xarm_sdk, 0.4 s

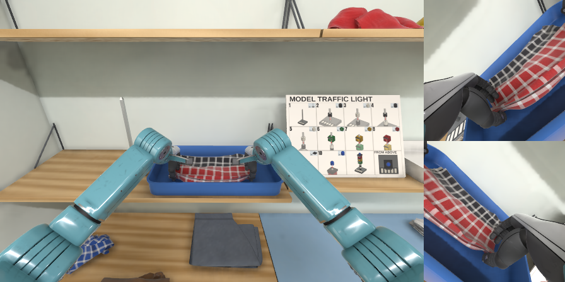R 663 -133 1192, 17 0 -98, 98 0 17, 34, tips 15 22 124, 21 71 125, 4 71 125. L 664 127 1193, 17 1 -99, -99 0 -17, 34, tips 15 -22 124, 21 -71 126, 4 -71 125. Base. Head 0 26. Camera 115 0 1578, 90 0 -43, 0 -100 0
right.set_servo_cartesian([662.7, -132.6, 1191.7, 170.1, 0.3, 90.0])
right.set_gripper_position(300)
right.move_thumb(14.8, 22.2, 124.4)
right.move_index(21.2, 71.2, 125.4)
right.move_middle(4.2, 71.0, 125.3)
left.set_servo_cartesian([663.8, 127.4, 1192.8, -170.1, 0.4, -90.2])
left.set_gripper_position(301)
left.move_thumb(15.0, -22.1, 124.1)
left.move_index(20.9, -71.3, 125.5)
left.move_middle(4.1, -71.1, 125.3)
base.move(0.0, 0.0, 0.0)
head.move(-0.1, 25.8)

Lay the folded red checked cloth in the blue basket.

right.set_servo_cartesian([661.4, -142.2, 1192.7, 171.3, 0.2, 90.0])
right.set_gripper_position(332)
right.move_thumb(14.8, 20.8, 124.4)
right.move_index(21.2, 72.9, 125.4)
right.move_middle(4.2, 73.2, 125.3)
left.set_servo_cartesian([662.1, 137.2, 1194.0, -171.4, 0.4, -90.2])
left.set_gripper_position(326)
left.move_thumb(15.6, -20.8, 124.1)
left.move_index(20.9, -72.9, 125.5)
left.move_middle(4.2, -72.3, 125.3)
